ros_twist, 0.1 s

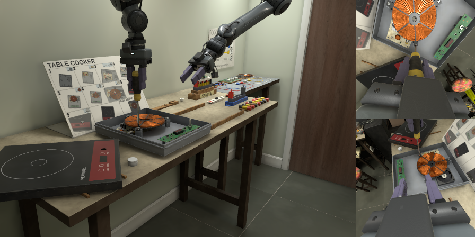R 397 105 1000, 6 84 -54, 100 -7 0, 46. L 440 343 1003, -1 -1 -100, -95 -31 1, 30. Base. Camera -270 1019 1195, 59 -75 -30, -78 -62 2

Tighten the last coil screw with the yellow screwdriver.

right_twist: {linear: {x: 0.000, y: 0.000, z: 0.000}, angular: {x: 0.00, y: 0.00, z: 0.00}}
right_gripper: {position: 0.046}
left_twist: {linear: {x: -0.004, y: -0.001, z: -0.001}, angular: {x: 0.00, y: 0.00, z: -2.24}}
left_gripper: {position: 0.000}
cmd_vel: {linear: {x: 0.000, y: 0.000}, angular: {z: 0.00}}
